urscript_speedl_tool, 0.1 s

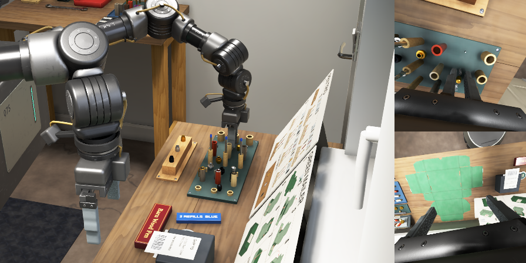R -150 639 836, 0 100 0, 14 0 99, 110. L 112 983 1643, 0 100 -1, 26 1 96, 18. Base. Camera 1022, 0 50 87, 100 -1 0

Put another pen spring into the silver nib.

speedl(in_tool([0.000, 0.000, 0.000, 0.00, 0.00, 0.00]), a=5) # right
rq_move(0) # right
speedl(in_tool([-0.003, -0.001, 0.011, 0.00, 0.00, 0.00]), a=5) # left
rq_move(214) # left
set_base([0.000, 0.000, 0.00])
